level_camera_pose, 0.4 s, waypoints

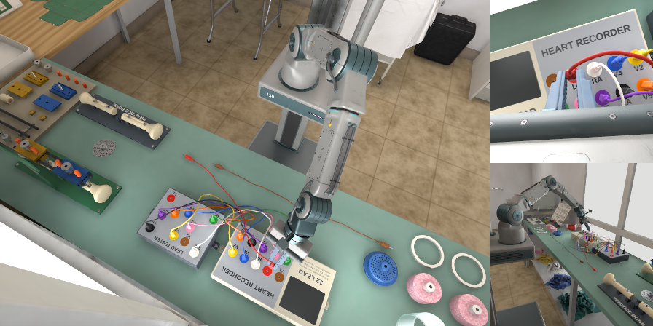R 120 816 160, -34 85 -41, -78 -1 63, 12. Base. Camera 958, 4 86 51, 100 -5 0
R530704290466585459422499563012 B500500500

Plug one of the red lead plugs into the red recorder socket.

R529712289466584458422499562000
